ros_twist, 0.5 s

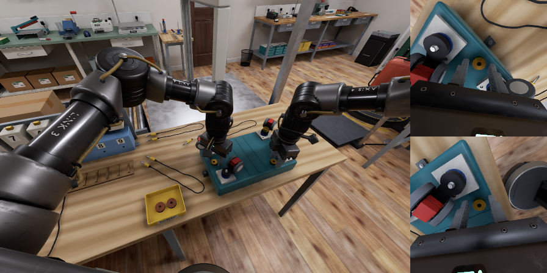R 565 -204 82, 0 0 -100, -97 -26 0, 40. L 527 38 82, 0 0 -100, 46 89 0, 40. Base. Camera 132 13 602, 70 11 -70, 16 -99 0

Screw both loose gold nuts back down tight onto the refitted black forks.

right_twist: {linear: {x: 0.000, y: 0.000, z: -0.009}, angular: {x: 0.00, y: 0.00, z: 0.00}}
right_gripper: {position: 0.000}
left_twist: {linear: {x: -0.002, y: -0.001, z: -0.010}, angular: {x: 0.00, y: 0.00, z: 0.01}}
left_gripper: {position: 0.000}
cmd_vel: {linear: {x: 0.000, y: 0.000}, angular: {z: 0.000}}
